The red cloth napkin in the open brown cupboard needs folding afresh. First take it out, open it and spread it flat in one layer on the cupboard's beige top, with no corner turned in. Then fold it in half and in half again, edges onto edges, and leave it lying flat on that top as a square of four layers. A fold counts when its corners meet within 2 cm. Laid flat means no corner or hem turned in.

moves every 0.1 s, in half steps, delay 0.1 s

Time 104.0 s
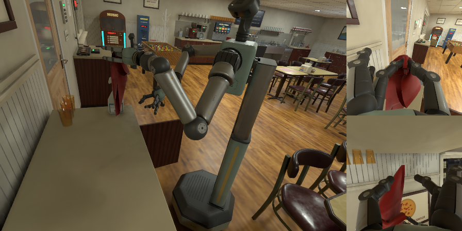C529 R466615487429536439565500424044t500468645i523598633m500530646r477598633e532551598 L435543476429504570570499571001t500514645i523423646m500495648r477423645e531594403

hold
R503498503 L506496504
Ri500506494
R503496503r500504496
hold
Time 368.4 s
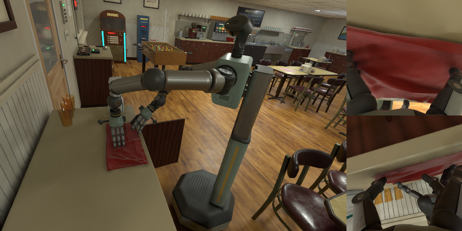C529 R450655488433567468528483406080t500450645i523603629m500548646r477595636e531587579 L429663465500600499462501592126t500603625i523397628m500398629r477398629e484556429

hold
Li500501500
hold
Lt500498501
Li500501500
R501502502t500499501
hold
R503504501
Rt500499500 Lt500499501i500499499
hold
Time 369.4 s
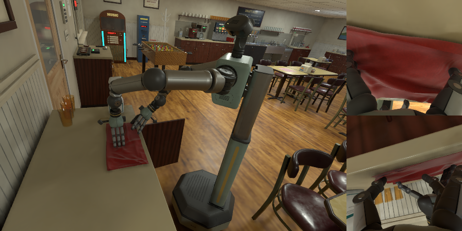C529 R450655488433567468528483406080t500450645i523603629m500548646r477595636e531587579 L429663465500600499462501592126t500602625i523399629m500398629r477398629e484556429

hold
L503504501502500499500
L502504499502498499500i500499499
L500502500502496499500t500500501
L497502499502496499500
L497504497502494499500
L497502497501494502500
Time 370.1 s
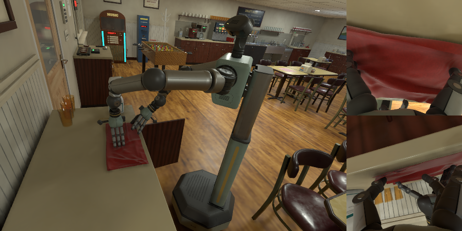C529 R450655488433567468528483405080t500450645i523603629m500548646r477595636e531587579 L429663465501600499460501592126t500603625i523398629m500398629r477398629e484556429

L497502497501494502500
L497502497502494499500
L497504499502494499500t500499500
L499504498i500499499
Lt500499500
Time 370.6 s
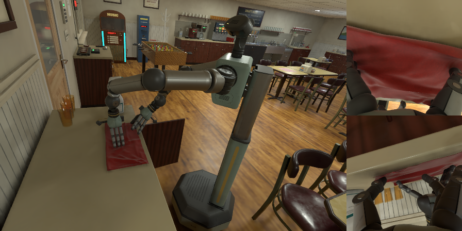C529 R450655488433567468528483405080t500450645i523603629m500548646r477595636e531587579 L427663464501600499455501589126t500603625i523398628m500398629r477398629e484557430

L502502499
hold
Lr500498499
hold
Rt500500499 Lr500499500
Rt500500499 Lr500502501
Rt500500499 Lr500502501
R503494501t500500501 L502500499
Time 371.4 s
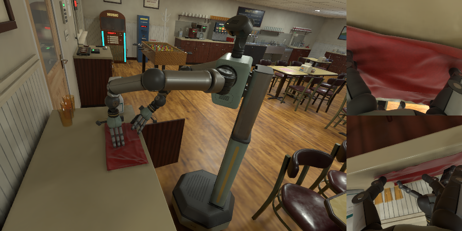C529 R450655488433567468528483405080t500450644i523603629m500548646r477595636e531587579 L427663464501600499454501589126t500602625i523398628m500398629r477396628e484557430

R503474501t500500501 L502494499m500498499
R504460505496502500500 L504488498
R516462511491506500500 L504480500m500499500
R530474517483510501500 L505476502m500502501
R542484525477516502500 L503474503500498500500t500501500i500499500
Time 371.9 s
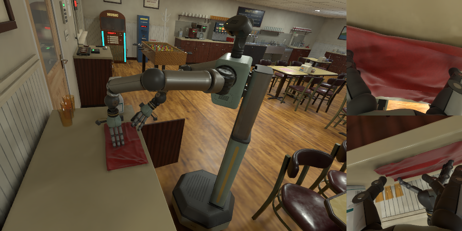C529 R451649489432566467526480406080t500450645i523603629m500548646r477595636e531585583 L427661464501600500454501589126t500602625i523398629m500395627r477398629e484556429

R548490529472520502500 L504476500
R550490528470520502500e527526556 L505476498
R550492528470520502500 L507478492i500501501
R549494526470520502500 L512478488501502502500
R545498526470520502500 L515482485500504500500i500501500
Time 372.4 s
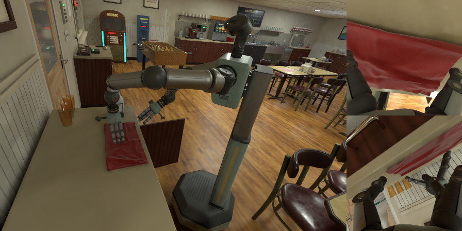C529 R462646496426556464510457410080t500450645i523603629m500548646r477595636e538592599 L428655463501600500454500589126t500603625i523397628m500399629r477398629e485553427

R539500524468520501500 L518482481500504500500
R533504520467518500500 L520484480500504500500
R530508517467514500500e521518521 L520484480500504500500
R524510515468514501500 L517484479
R522512514467514500500 L519486478500504500500
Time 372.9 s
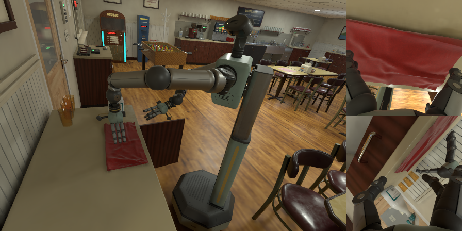C529 R472647502420546462496432426080t500450645i523603629m500548646r477595636e545599608 L432651458500600500457500590126t500603625i523398629m500399629r477398629e489551420

R522514514467514500500 L520484480
R522512514467514500500 L520484480500502500500
R524514514467514500500e526536499 L519484478500504500500
R523514512467514500500e524536496 L519484478
R521514513467516500500e528538494 L518486481498502501500
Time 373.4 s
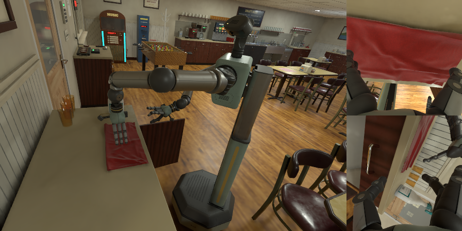C529 R477650506415535460486413452080t500450645i523603629m500548646r477595636e553607610 L436647452500600500460500592126t500603625i523398629m500399629r477398629e493550413

R521514513467516500500e532542492 L517488484498502501500
R521512513468514501500e532540492 L515488485500504500500
R522512514470514501500e531538491 L512490488
R518510512474512501500e526530490 L509490491
R514508507480508500500 L509492491
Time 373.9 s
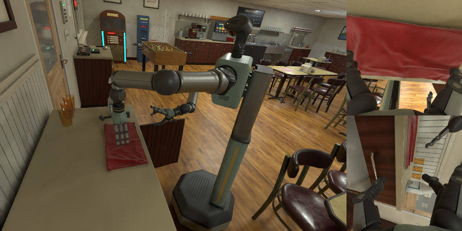C529 R482654509410525463481404482080t500450645i523603629m500548646r477595636e561618609 L439644447500600500462500593126t500603625i523398629m500399629r477398629e497550408

R511504504487506499500
L505498498500502500500
hold
hold
hold
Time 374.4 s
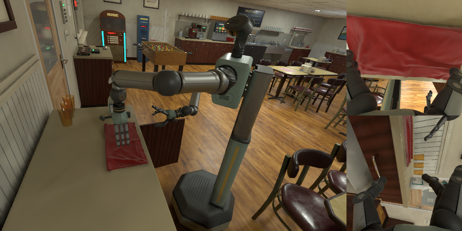C529 R483655510409522465479402493080t500450645i523603629m500548646r477595636e564621608 L440643446500600500463500593126t500603625i523398629m500399629r477398629e498550406

hold
hold
L503496503
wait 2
L503498501
hold
L503502501
L504516505
L504532509498500501500
R502500499 L505546511
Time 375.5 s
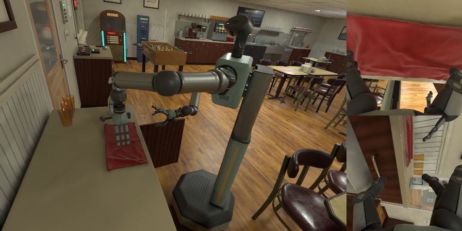C529 R484655510409522465479402493080t500450645i523603629m500548646r477595636e564621608 L441646447500600500463500593126t500603625i523398629m500399629r477398629e498550407

L505552511
L504544509500500500500
L503532507
L504524505
L503522503
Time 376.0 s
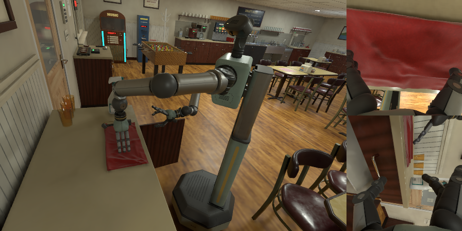C529 R483655510409522465479402493080t500450645i523603629m500548646r477595636e564621607 L441658449500600499463501593126t500603625i523398629m500399629r477398629e495554410

L503512501
hold
L503498501
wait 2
L503500501
L503502501
L503502501
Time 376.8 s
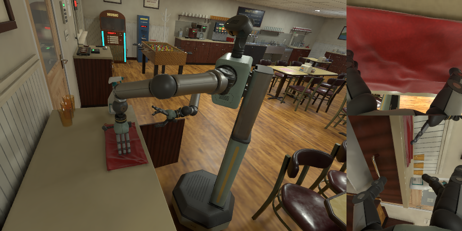C529 R483655510409522465479402493080t500450645i523603629m500548646r477595636e564621607 L441661449500600499463501593126t500603625i523398629m500399629r477398629e494556410

L503502501
L503504501
hold
L503500501
hold
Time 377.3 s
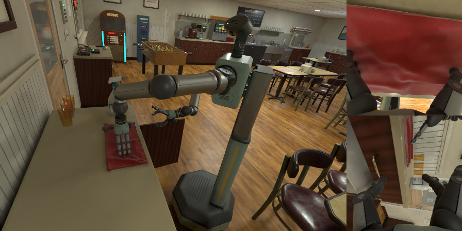C529 R483655510409522465479402493080t500450645i523603629m500548646r477595636e564621607 L441662449500600499463501593126t500603625i523398629m500399629r477398629e494556411

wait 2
L503500501
L503502501m500498499
L503502501
R503498501 L504502500500500500500m500499499
Lt500499500m500501500
R503498501
hold
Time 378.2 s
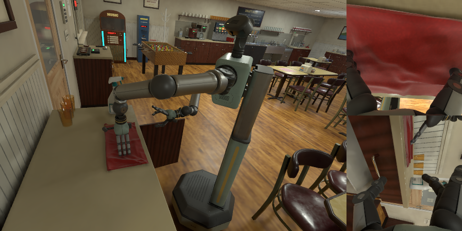C529 R483655510409522465479402493080t500450645i523603629m500548646r477595636e564621607 L441663449500600499463501593126t500603624i523398629m500398629r477398629e494556411

hold
L509502500
L522502501m500499499
L536504501
L545504502m500498499
L547502503
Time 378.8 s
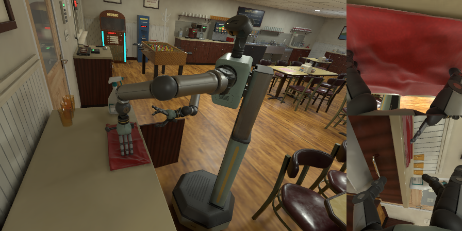C529 R483655510409522465479402493080t500450645i523603629m500548646r477595636e564621607 L445663450500600499463501593126t500602625i523398629m500398629r477398629e495557409

L549502502
L546502504m500501501
L541502504
L534504502
Li500499499
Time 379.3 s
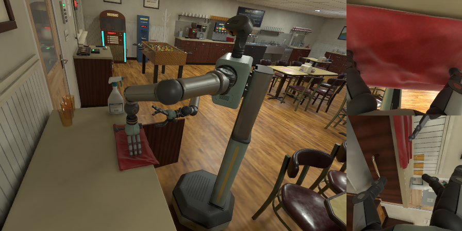C529 R484655510409522465479402493080t500450645i523603629m500548646r477595636e564621607 L456663451500600499463501593126t500602625i523398629m500397628r477398628e500557403

Lm500501500
hold
hold
L506502499m500501500
hold
hold
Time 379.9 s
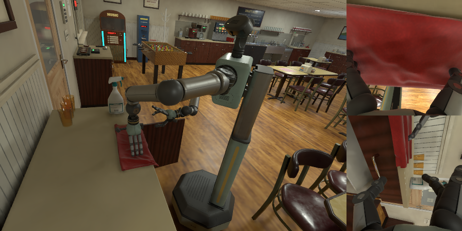C529 R484655510409522465479402493080t500450645i523603629m500548646r477595636e564621607 L457663451500600499463501593126t500602625i523398629m500399629r477398629e501558402

Lm500499499
L505504502i500499500
L515504504
L526502508m500499499
L531502510t500501501i500501501
L531502510m500499499
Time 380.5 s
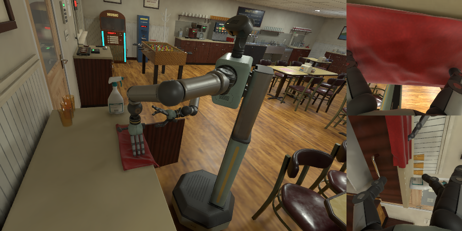C529 R483655510409522465479402493080t500450645i523603629m500548646r477595636e564621607 L460663452500600499463501593126t500602625i523396628m500398629r477398629e502558402

L523502507t500500501i500501500
Li500501500
Lt500498502i500501500
Lt500497501m500499499
hold
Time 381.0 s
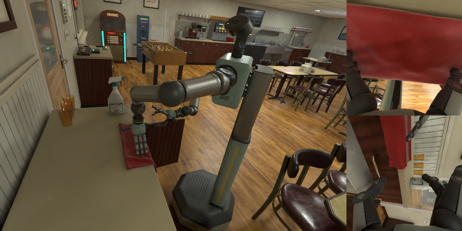C529 R484655510409522465479402493080t500450645i523603629m500548646r477595636e564621607 L463663453500600499463501593126t500604624i523398629m500398629r477398629e502558401

hold
Lm500498499
hold
Lt500499501
L494504496m500501501
L481504491m500502501
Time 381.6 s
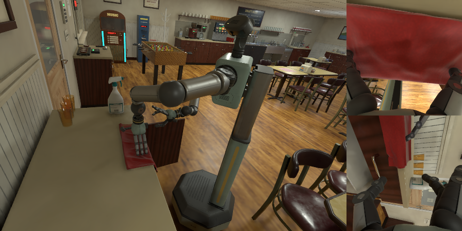C529 R484655510409522465479402493080t500450645i523603629m500548646r477595636e564621607 L463663453500600499463501593126t500602625i523398629m500396627r477398629e502558401

L470502487
L465502485
L465504485
L468504488
L478502490
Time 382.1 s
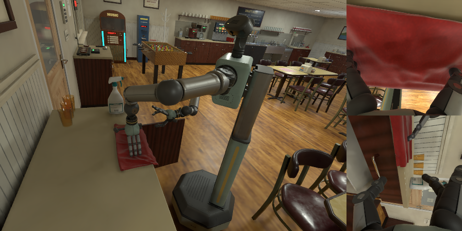C529 R484655510409522465479402493080t500450645i523603629m500548646r477595636e564621607 L454663450500600499463501593126t500602625i523398629m500398629r477398629e500558403

hold
Lr500499499
hold
Li500500499
hold
Li500499499
R502498495504498505500
R503496488509494509500 Li500498498r500499500
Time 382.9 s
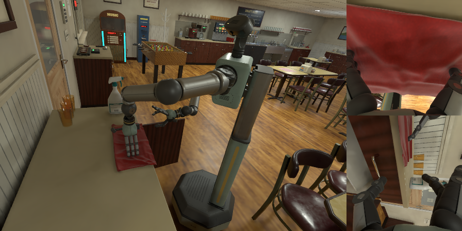C529 R484655510409522465480402493080t500450645i523603629m500548646r477595636e564621607 L452662449500600499463501593126t500602625i523399629m500398629r477398629e500558404

R505496476515490515500
R503496468521488521500 Lt500499501r500501500
R503494463524486524500e479498472 Li500498498
R505494463525486526500e477494473 Lr500501500
R504494461526486528500e477494473
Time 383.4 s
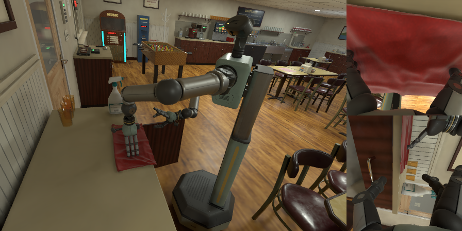C529 R484654503410513459496403477080t500450645i523603629m500548646r477595636e561621603 L452663449500600499463501593126t500602625i523398629m500398629r477398629e500558404

R505494463525486526500
R505494463526486523500 Li500497498r500498499
R504494461527484525500
R504494461525484526500 Li500498498r500499499
R504494461525486526500e494502483 Li500501501
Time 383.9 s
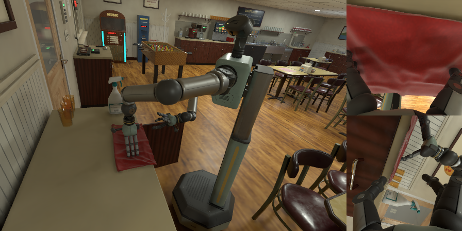C529 R485653492414503449524413456080t500450645i523603629m500548646r477595636e555620596 L452663449500600499463501593126t500602625i523396627m500398629r477397628e500558404

R503494463526486523500 Li500502501r500501500
R505494463527486525500
R503492463525486526500e493498485 Li500501501
R504492461524484524500e494498487
R503494463526484523500e482486484 Lm500499499
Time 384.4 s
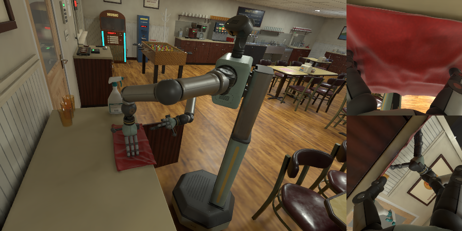C529 R486651481422496438549435443080t500450645i523603629m500548646r477595636e553619591 L452663449500600499463501593126t500603625i523398629m500398629r477398629e500558404

R502494462527484525500e477482482
R504494461525486526500e486492484
R504492461525486526500e486490484 Lr500498499
R504492461527486525500
R503492463526484523500
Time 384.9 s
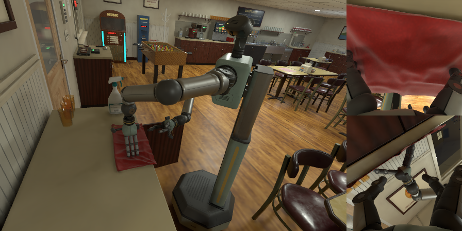C529 R487650470433495426570464438080t500450645i523603629m500548646r477595636e549617587 L452663449500600499463501593126t500603625i523397628m500398629r477398629e500558404

R503492463524484524500 Lm500499499r500501500
R503494463524486524500e484482483 Li500501500
R503492468521488521500e491492489 Lr500501500
R502494479515492515500e495494494 Li500501501
R503496488510494508500e496494495 Lt500499502
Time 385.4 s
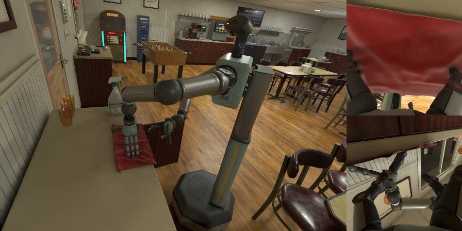C529 R487648460444498417583494444080t500450645i523603629m500548646r477595636e544611582 L452663449500600499463501593126t500603625i523398629m500398629r477398629e500558404

L503504501
Li500501500m500499500
Lr500499499
R501498502
Lm500501501r500498499
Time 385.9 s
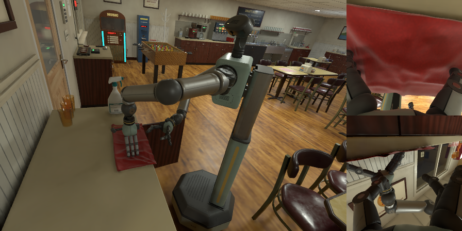C529 R488648458446500416584500446080t500450645i523603629m500548646r477595636e543610582 L452663449500600499463501593126t500603625i523398629m500396628r477398629e500558404

hold
Li500499499m500501500
Lr500501501
Lt500497501
L510504502i500499499
L520504504
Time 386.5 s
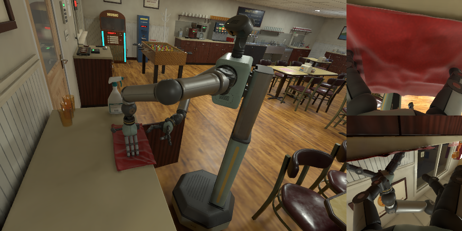C529 R487648458446500416584500446080t500450645i523603629m500548646r477595636e543610582 L452663449500600499463501593126t500603625i523398629m500397628r477397628e500558404

L525502506r500501500
L526504508
L518504505
L512504501i500499499
Lt500500501
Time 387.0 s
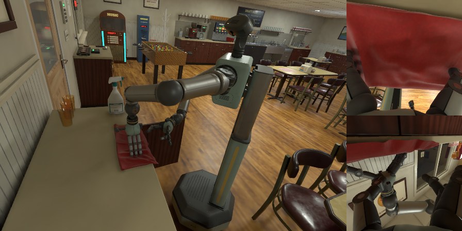C529 R487648458446500416584500446080t500450645i523603629m500548646r477595636e543610582 L456663450500600499463501593126t500601625i523398629m500398629r477398629e501558403

hold
hold
Lt500499501
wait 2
L504482498r500499499
L506464493
L509448481
L512440468t500500499i500499500r500499499
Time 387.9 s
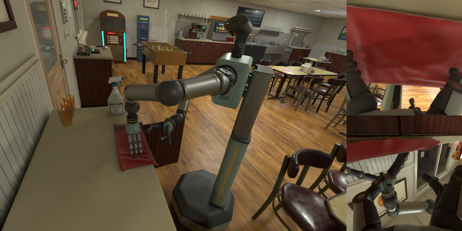C529 R487648458446500416584500446080t500450645i523603629m500548646r477595636e543610582 L456659450500600499463501593126t500602625i523398629m500398629r477399629e502557401

L510448469
L507464477t500501499
L505480487
Li500501500
hold
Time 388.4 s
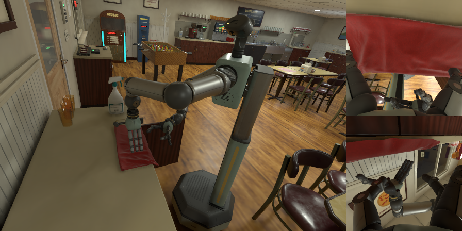C529 R487648458446500416584500446080t500450645i523603629m500548646r477595636e543610582 L458648443500600499463501593126t500602625i523397628m500398629r477399629e508557395

hold
hold
Lt500497503m500504503
Lt500488511i500499500m500512510
Lt500479517i500500501m500522515r500500501
Lt500476518m500524515r500501502
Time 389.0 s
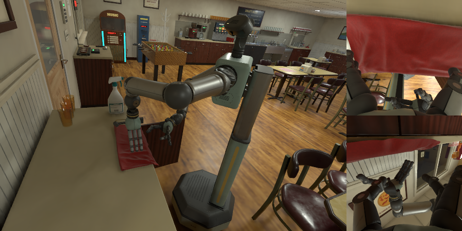C529 R487648458446500416584500446080t500450645i523603629m500548646r477595636e543610582 L458648443500600499463501593126t500600627i523398628m500401631r477399629e508557395

Lt500481513i500501501m500519510r500501501
Lr500499500
L503498501
hold
R503498503t500501500m500498500r500508493 L504498500t500496501m500503501
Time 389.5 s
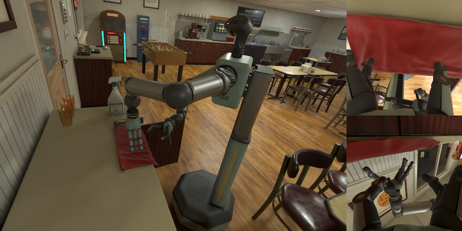C529 R487648458446500416584500446080t500450645i523603629m500548646r477595636e543610582 L458648443500600499463501593126t500578644i523398629m500425646r477398629e508557395

R504498509495504494500t500505500m500495500 L509498491500498500500t500494500m500506500
R506498519492510486500t500508500m500491500r500507494 L514496478502494499500t500491500m500509500
R509498531488514479500t500511500m500489500 L524494465501492497500t500490500m500511500
R509498535487514475500t500509500m500489500 L528494461501490497500t500490500m500511500
R508498527491510480500t500507500m500495500 L522496470501492497500t500491500m500511500
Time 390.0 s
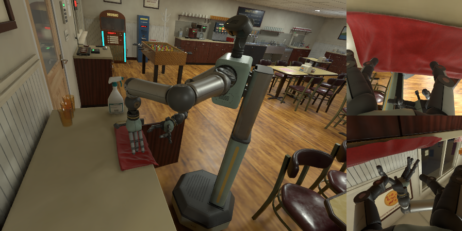C529 R488648462441501419580489441066t500456645i523603629m500540647r477600632e546613586 L460648438502600500460501592116t500568646i523398629m500435647r477397629e512558392

R505498515495506489500m500496500 L514498483t500493499m500511500
R504498509498504495500t500504500 L508498490500498500500t500494499m500511500
R503498507496504495500t500505499i500499501m500491499r500501499 L508498490500498500500t500494499m500512500
R503498507496504495500t500501500i500499500m500499500r500502498 L508496490502498499500t500493500m500512500
R506498508498504495500t500503500m500496500 L509496491502498499500t500492500m500512500
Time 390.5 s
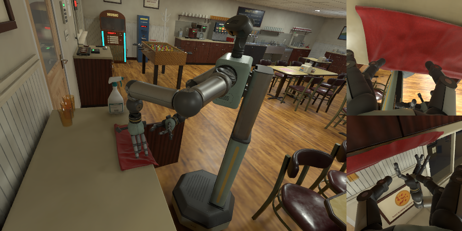C529 R488648466436504423574477437051t500464645i523603629m500533646r477601631e548614590 L464648433503600501456501590089t500557645i523398629m500451647r477397629e517560389

R504498509498504495500t500501500i500501499m500503500r500503497 L509496491500496500500t500491500m500512500
R504498509498502495500t500501500i500504496 L508496490t500491500m500512500
R503498507498502495500i500504496 L508496488500498500500t500491500m500510500
R503498507498504495500i500504496 L508498490500498500500t500491500m500505500
R505500511497504493500e502500504 L509498491501498497500t500491500m500504500
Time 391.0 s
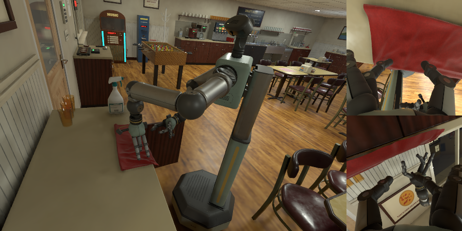C529 R489648468434506425571471436049t500465645i523600631m500532646r477600631e549615592 L465647429503600501454500589061t500547645i523398629m500468647r477397629e520561387

R508498523492508486500e507502515 L507498497501498497500t500491500
R508498532488514479500e514508522 Lt500490500e496494502
R506498524490510483500e513508514 Lt500499500m500502500
Lt500493499i500502502m500513497r500503502
R503498501 Lt500498500i500499500m500500499r500501500
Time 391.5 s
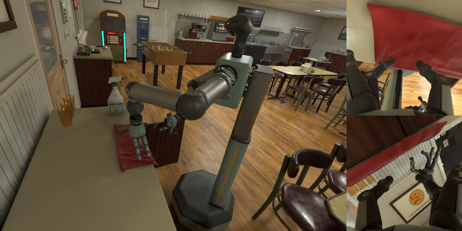C529 R490648474429510430561458433050t500465645i523600631m500533646r477600631e552616595 L466647429504600502452500588046t500536645i523398629m500472647r477397629e521561386

Lt500495500m500498500r500499500
Lt500496500
hold
R502498505499502498500 L507500501501498502500
R503498512495506494500 L515500495502496504500
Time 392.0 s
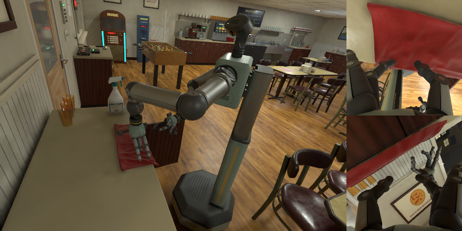C529 R490648474429510430561457433050t500465645i523600631m500533646r477600631e552616596 L466647428504600502452500588041t500531645i523398630m500473646r477397629e521561386

R502500519492510486500e504506500 L522498486503492507500e539510480
R499500527487514482500e515508513 L531496477506486513500e561506470
R496500535485516476500 L543496468506480517500e588502461
R499500538484518474500 L547496463506478519500e597500463
R499500538484518474500 L549498467507478516500e601494470
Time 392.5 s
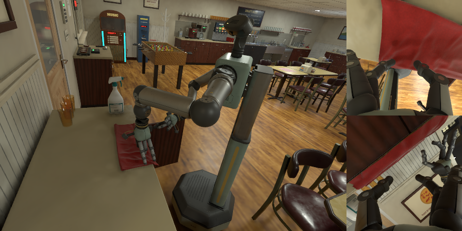C529 R488649480424515436546443432050t500465645i523600631m500533646r477600631e555618599 L472648424496600505444493583040t500530645i523398630m500473646r477397629e535563380

R496500539481518473500 L551500468507478516500e606488477
R493500538481518473500e509502511 L555502466505478515500e605478484
R494502536481518473500e518510516 L565504464502482505500
R494500536482518475500e521514513 L571504462500488496500
R493502534482520475500e521512508 L572506461500490491500
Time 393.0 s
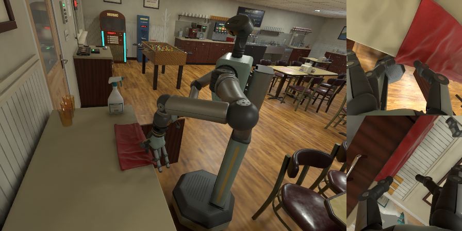C529 R487649490419525446518424437050t500465645i523600631m500533646r477600631e560620604 L486648414482598508431482570040t500530645i523398630m500473646r477397629e562560375

R490504531480522476500e516512502 L575508462499492487500
R489506529479522479500 L576508464497492488500e546464506
R488506527479522479500 L572512465497492488500e540460506
R488506527481522478500 L559520471497494488500e526478504
R487506530481522478500 L546530480498496490500e507490501
